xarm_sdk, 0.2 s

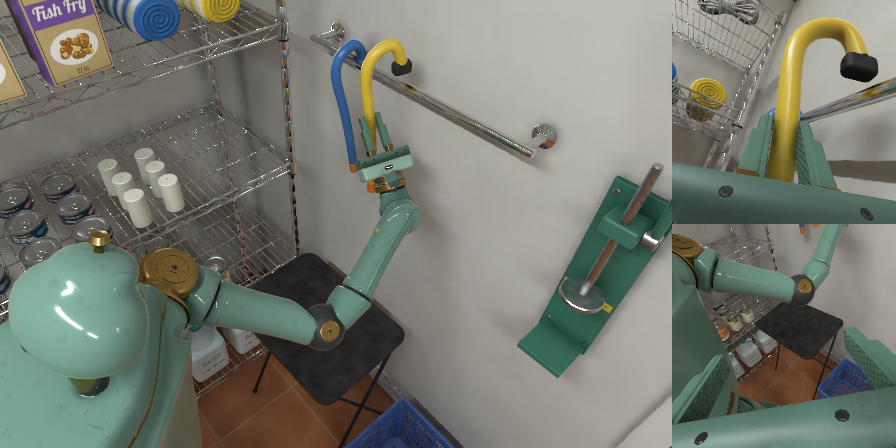R 359 -75 1151, -10 91 -40, 99 12 3, 110. L 437 613 1259, -37 59 72, 90 42 11, 23. Camera 428 -278 1826, -5 71 -70, 100 8 1
right.set_servo_cartesian([359.4, -74.8, 1151.2, 175.5, -66.4, 101.0])
right.set_gripper_position(850)
left.set_servo_cartesian([436.8, 613.4, 1258.6, 8.6, -43.4, -70.8])
left.set_gripper_position(177)

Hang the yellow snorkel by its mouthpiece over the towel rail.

right.set_servo_cartesian([359.2, -74.8, 1151.3, 175.5, -66.4, 101.1])
left.set_servo_cartesian([463.9, 625.5, 1257.1, 10.0, -43.1, -72.0])
left.set_gripper_position(104)
